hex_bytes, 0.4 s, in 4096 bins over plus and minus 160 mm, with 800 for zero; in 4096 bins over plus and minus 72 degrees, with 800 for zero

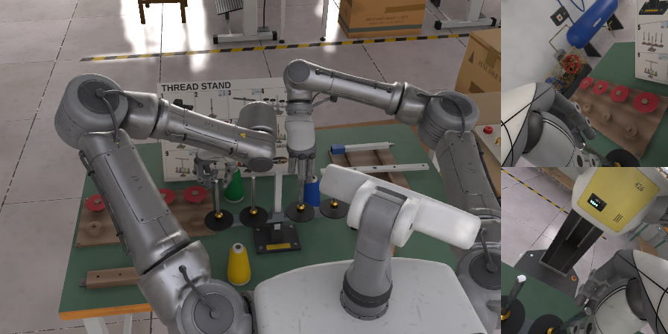R 123 804 939, 0 100 -1, -3 -1 -100, 17, tips 16 34 134, 25 67 135, 7 67 136, -11 43 71. L -87 802 910, 0 100 1, 94 0 -33, 18, tips 16 -34 134, 26 -68 136, 7 -67 135, -11 -44 71. Base. Camera 1028, -1 64 77, 100 1 0

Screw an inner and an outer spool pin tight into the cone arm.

8048087F78017FB7FED8180880C7FE8017F48037FF7EC8038008008008018028008008017F6D7A8007F18057FA8108007FF8117FF800800800800800800
